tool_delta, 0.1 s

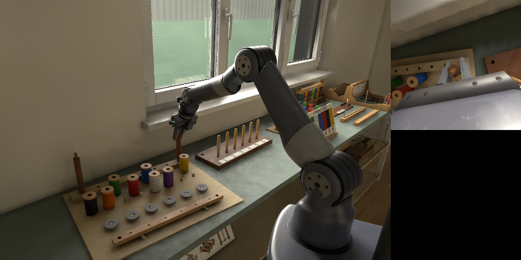R -72 502 1141, -29 91 31, 73 0 68, 21. Base. Camera 649, 0 38 92, 100 -1 0

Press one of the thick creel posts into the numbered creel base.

R508511476499500503479 B500500500
